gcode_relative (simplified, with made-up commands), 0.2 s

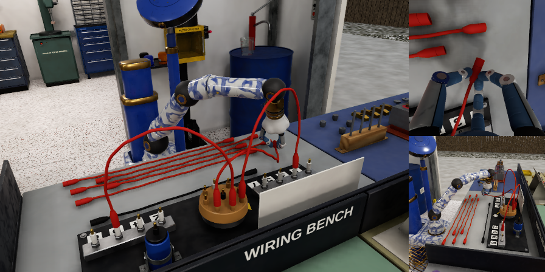R 457 351 48, -21 27 -94, 62 78 8, 8, tips 0 -18 146, 6 7 143, -5 7 143. Base. Camera 1258 -283 592, -82 36 -45, 42 91 -4

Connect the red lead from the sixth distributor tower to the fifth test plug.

G91 G1 X4.9 Y-6.5 Z23.5 A-2.5 B-7.0 C2.1 S0.0
M100 (thumb) 0.0 1.8 -2.0
M100 (index) 0.9 0.1 0.7
M100 (middle) -0.8 0.3 0.9
